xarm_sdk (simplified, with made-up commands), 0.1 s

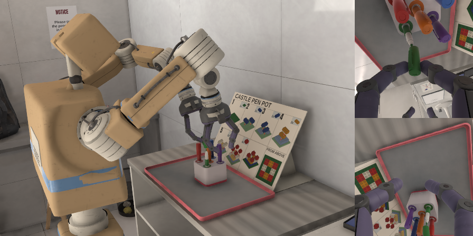R 412 -190 1007, 22 0 -98, -92 32 -21, 29, tips 0 -23 146, 0 23 146. L 433 -25 987, 11 -43 -90, 96 -17 20, 11, tips 0 15 146, 0 -13 146. Base. Camera -198 -1173 1439, 41 87 -27, 89 -44 -7
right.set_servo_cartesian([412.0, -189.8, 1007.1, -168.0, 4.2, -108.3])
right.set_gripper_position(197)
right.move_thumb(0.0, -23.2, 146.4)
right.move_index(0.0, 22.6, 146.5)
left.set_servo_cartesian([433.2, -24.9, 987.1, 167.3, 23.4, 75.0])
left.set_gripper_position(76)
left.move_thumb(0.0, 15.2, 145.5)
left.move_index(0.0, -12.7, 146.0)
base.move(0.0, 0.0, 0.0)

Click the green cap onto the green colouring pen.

right.set_servo_cartesian([412.1, -189.7, 1007.0, -168.0, 4.2, -108.3])
right.move_index(0.0, 22.3, 147.0)
left.set_servo_cartesian([430.3, -24.7, 973.8, 165.9, 23.5, 74.5])
left.set_gripper_position(0)
left.move_thumb(0.0, 6.9, 142.6)
left.move_index(0.0, -0.8, 141.3)
base.move(0.0, 0.1, 0.0)
